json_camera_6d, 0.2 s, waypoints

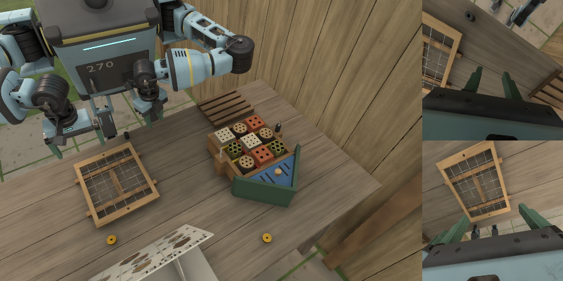R -382 20 813, -3 63 78, -90 32 -29, 110. L -205 -72 1012, -1 64 77, 66 -57 48, 44. Base. Camera 1651, 2 -63 -77
{"right": {"position": [-0.382, 0.020, 0.813], "rotation": [0.433, 0.707, -0.559, -0.901, 0.320, -0.292], "gripper": 0.110}, "left": {"position": [-0.205, -0.072, 1.012], "rotation": [-0.749, -0.516, 0.416, 0.663, -0.574, 0.481], "gripper": 0.044}, "base": [0.000, 0.000, 0.000]}

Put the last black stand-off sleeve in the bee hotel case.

{"right": {"position": [-0.382, 0.020, 0.813], "rotation": [0.433, 0.707, -0.560, -0.901, 0.321, -0.291], "gripper": 0.110}, "left": {"position": [-0.259, -0.068, 1.021], "rotation": [-0.643, -0.595, 0.482, 0.765, -0.488, 0.420], "gripper": 0.046}, "base": [0.000, 0.000, 0.000]}
